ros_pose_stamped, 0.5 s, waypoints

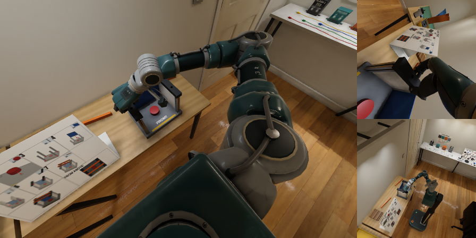R 467 -44 227, 47 4 -88, -7 100 0, 29, tips 16 22 124, 24 66 126, 7 66 125, -10 43 56, -22 41 51. Base. Head -37 62. Camera 104 -43 661, 37 -28 -89, -60 -80 0
pose: {position: {x: 0.4674, y: -0.0440, z: 0.2268}, orientation: {x: -0.032, y: 0.969, z: 0.010, w: 0.245}}
gripper: {position: 0.0289}
thumb: {thumb_x: 0.0158, thumb_y: 0.0220, thumb_z: 0.1244}
index: {index_x: 0.0243, index_y: 0.0658, index_z: 0.1255}
middle: {middle_x: 0.0070, middle_y: 0.0661, middle_z: 0.1246}
ring: {ring_x: -0.0101, ring_y: 0.0432, ring_z: 0.0558}
little: {little_x: -0.0218, little_y: 0.0415, little_z: 0.0507}
base: {forward: 0.0000, left: 0.0000, turn_left: 0.000}
head: {pan: -0.650, tilt: 1.090}

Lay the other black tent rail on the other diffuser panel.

pose: {position: {x: 0.4663, y: -0.0418, z: 0.2183}, orientation: {x: -0.029, y: 0.964, z: 0.005, w: 0.263}}
gripper: {position: 0.0145}
thumb: {thumb_x: 0.0172, thumb_y: 0.0402, thumb_z: 0.1204}
index: {index_x: 0.0227, index_y: 0.0558, index_z: 0.1226}
middle: {middle_x: 0.0059, middle_y: 0.0605, middle_z: 0.1226}
ring: {ring_x: -0.0097, ring_y: 0.0421, ring_z: 0.0559}
little: {little_x: -0.0213, little_y: 0.0410, little_z: 0.0516}
base: {forward: 0.0009, left: 0.0000, turn_left: 0.000}
